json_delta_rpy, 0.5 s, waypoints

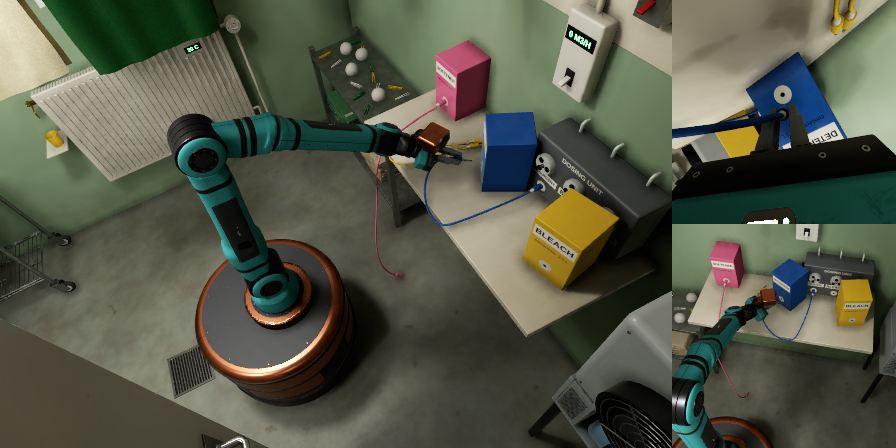R 750 87 882, 88 -29 -37, 42 85 32, 14. Base. Camera 434 -787 1888, -6 59 -80, 97 -15 -19

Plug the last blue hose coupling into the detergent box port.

{"arm": {"position": {"x": -5.2, "y": -5.6, "z": -4.6}, "rotation": {"roll": 1.3, "pitch": -6.1, "yaw": 8.0}, "grip": 0.00}, "base": {"forward": 0.2, "left": -0.2, "turn_left": 0.0}}
